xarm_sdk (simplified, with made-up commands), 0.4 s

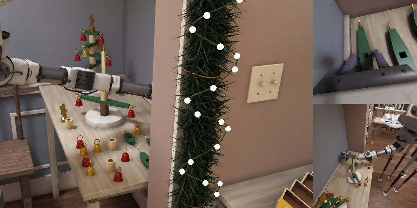R 829 -332 23, -25 -63 -73, -93 36 0, 53. Base. Camera -274 -1118 800, 70 59 -41, 66 -75 4
arm.set_servo_cartesian([829.3, -332.5, 23.0, 179.8, -42.8, -111.2])
arm.set_gripper_position(406)
base.move(0.0, 0.0, 0.0)

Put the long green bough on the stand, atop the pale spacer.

arm.set_servo_cartesian([829.2, -332.5, 16.7, 179.9, -42.7, -111.2])
arm.set_gripper_position(97)
base.move(0.2, 0.0, 0.0)
